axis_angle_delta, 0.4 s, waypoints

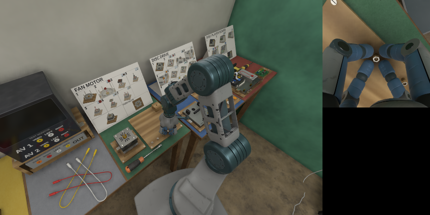R 434 -76 826, 0 0 -100, -33 95 0, 19, tips 0 -19 157, 20 0 157, 0 19 157, -19 0 157. Base. Camera 13 134 1563, 62 -24 -75, -37 -93 0

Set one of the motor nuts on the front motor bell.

position: 0.1 0.0 0.0; rotation: -0.36 0.00 -0.93 0.9; gripper: 0.0; thumb: 0.0 0.9 0.0; index: -0.9 0.0 0.0; middle: 0.0 -0.9 0.0; ring: 0.9 0.0 0.0
base: 0.0 0.0 0.0
